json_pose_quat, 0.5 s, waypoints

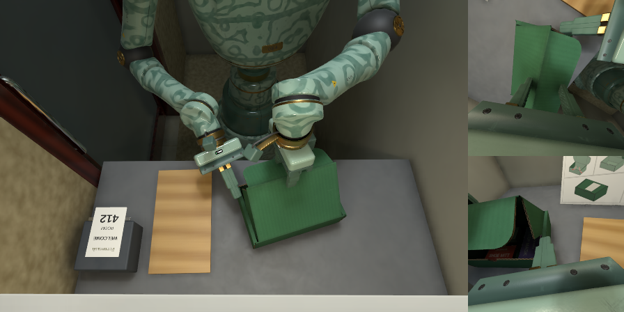R 491 -200 939, 86 17 -47, 19 -98 0, 0. L 497 -87 1018, 14 0 -99, -99 -3 -14, 53. Base. Camera 708 -246 1597, -43 9 -90, 26 96 -2
{"right": {"position": [0.491, -0.200, 0.939], "rotation": [0.050, -0.854, -0.084, -0.511], "gripper": 0.000}, "left": {"position": [0.497, -0.087, 1.018], "rotation": [0.049, -0.716, 0.695, -0.048], "gripper": 0.053}, "base": [0.000, 0.000, 0.000]}

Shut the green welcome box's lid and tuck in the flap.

{"right": {"position": [0.493, -0.200, 0.926], "rotation": [0.051, -0.854, -0.088, -0.510]}, "left": {"position": [0.501, -0.087, 1.011], "rotation": [0.052, -0.716, 0.695, -0.053], "gripper": 0.060}}
